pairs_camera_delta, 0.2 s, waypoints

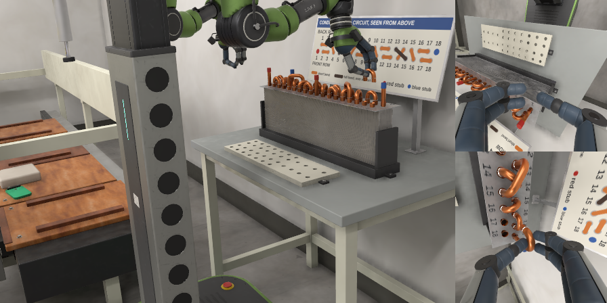R 404 -238 1412, 63 68 38, 58 -73 36, 7, tips 0 -13 145, 12 12 147, -12 11 147. L 37 -314 1806, 35 93 -7, -47 24 85, 14, tips 0 16 129, 12 -15 131, -12 -15 131. Base. Camera 522, -7 -95 -29

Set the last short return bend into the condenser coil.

R: position x=-3 y=+45 z=-3 rotation rx=-0.7 ry=+4.9 rz=+1.2 grip=-7 thumb thumb_x=+0 thumb_y=+4 thumb_z=-1 index index_x=+0 index_y=-5 index_z=-2 middle middle_x=+0 middle_y=-4 middle_z=-2 | L: position x=-24 y=-7 z=+24 rotation rx=+5.5 ry=+4.2 rz=+7.1 grip=+1 thumb thumb_x=+0 thumb_y=+0 thumb_z=+0 index index_x=+0 index_y=+1 index_z=+0 middle middle_x=+0 middle_y=+0 middle_z=+0 | base forward=+0 left=+0 turn_left=+0.0
